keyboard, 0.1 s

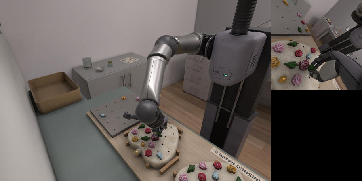R 65 472 463, 0 100 0, 57 0 82, 13, tips 12 26 104, 20 52 105, 6 51 104, -9 36 47. Base. Camera 569, -2 51 86, 100 5 0

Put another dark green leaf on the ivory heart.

> d4 s4 e4 x13
